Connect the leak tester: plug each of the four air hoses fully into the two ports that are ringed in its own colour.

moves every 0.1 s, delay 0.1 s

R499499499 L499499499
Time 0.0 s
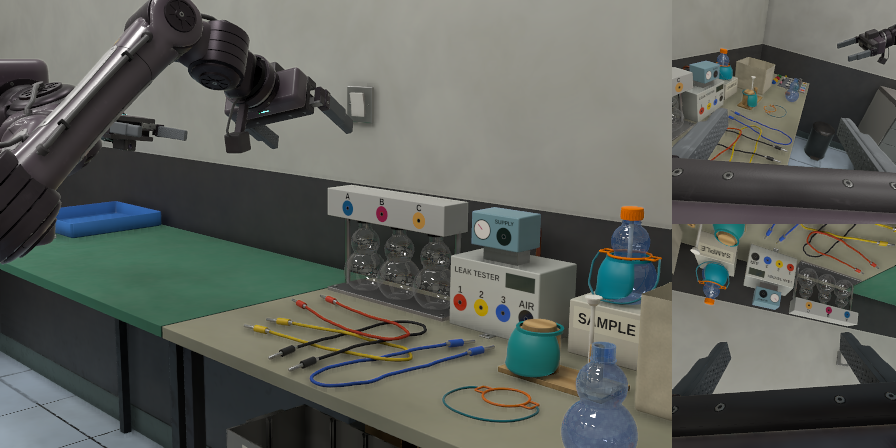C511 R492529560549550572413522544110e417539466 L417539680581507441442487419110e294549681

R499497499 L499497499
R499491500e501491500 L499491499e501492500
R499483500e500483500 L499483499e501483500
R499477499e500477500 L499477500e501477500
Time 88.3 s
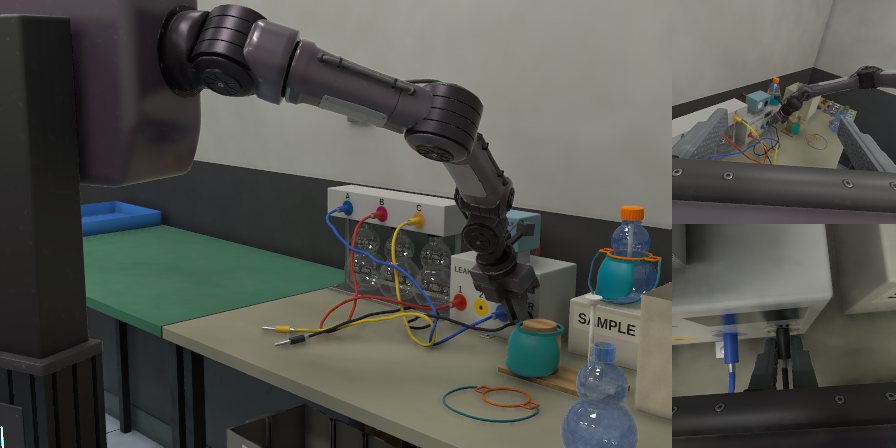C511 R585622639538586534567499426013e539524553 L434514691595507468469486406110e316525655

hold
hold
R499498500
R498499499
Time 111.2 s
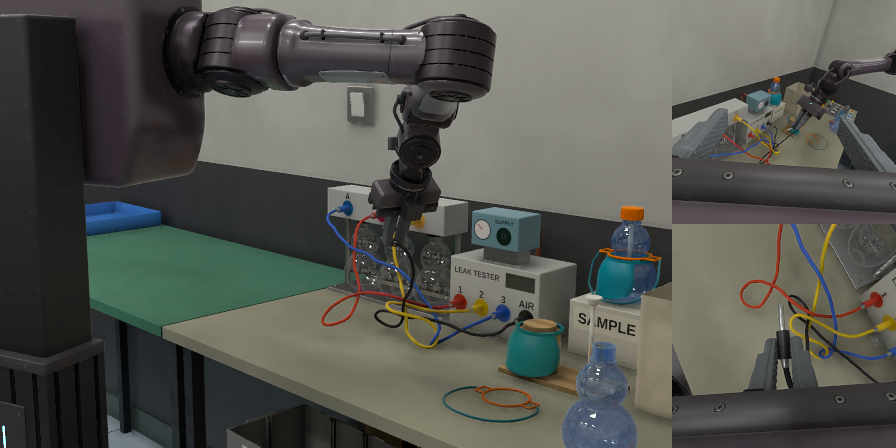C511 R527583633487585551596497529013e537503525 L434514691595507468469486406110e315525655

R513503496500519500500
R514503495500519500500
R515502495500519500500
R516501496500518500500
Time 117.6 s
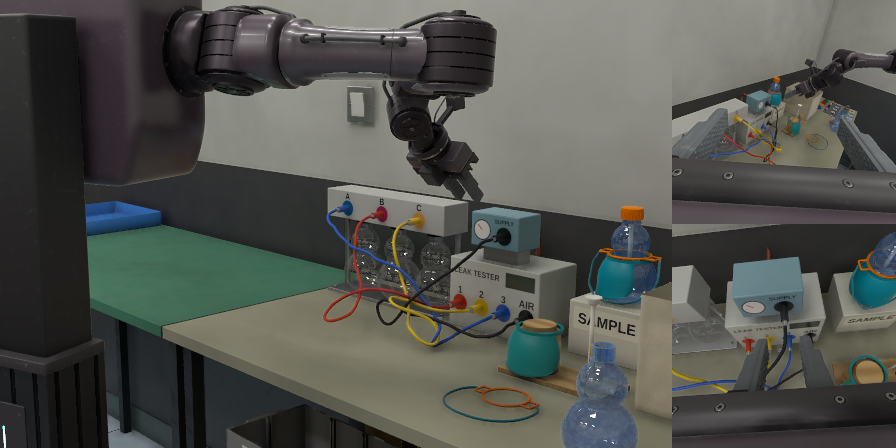C511 R560563636554569548566500425031e537502528 L434514691595507468469486406110e315525655

hold
hold
hold
hold
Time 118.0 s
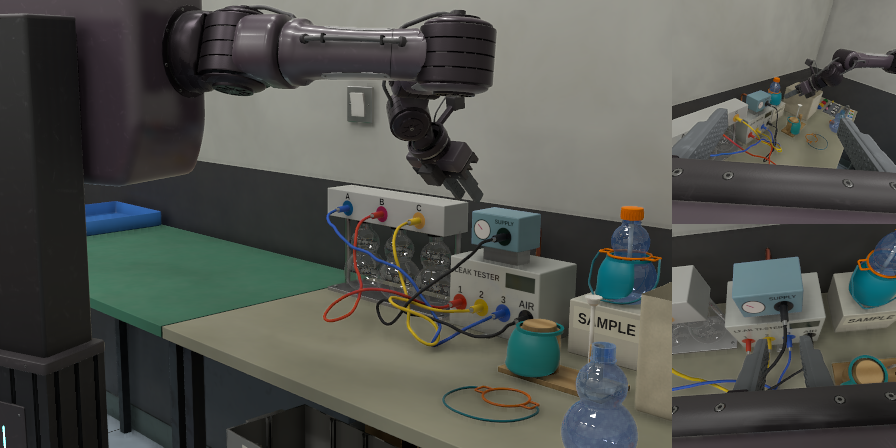C511 R560563636554569548566500425031e537502528 L434514691595507468469486406110e315525655

hold
hold
hold
hold
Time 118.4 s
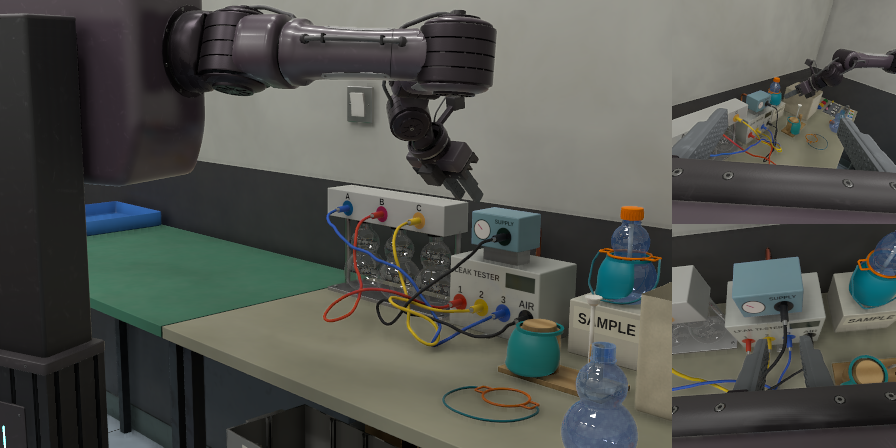C511 R560563636554569548566500425031e537502528 L434514691595507468469487406110e315525655

done
